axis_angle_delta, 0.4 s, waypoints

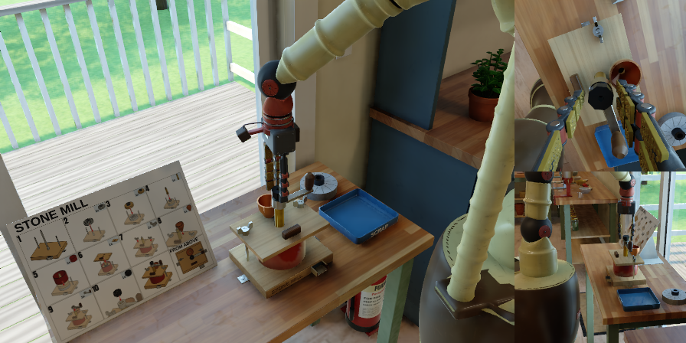R 342 447 242, 0 1 -100, 100 9 0, 46. Camera -508 666 892, 81 -16 -56, -23 -97 -5

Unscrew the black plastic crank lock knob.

position: 0.1 0.0 0.0; rotation: -0.01 0.01 -1.00 6.5; gripper: 2.0
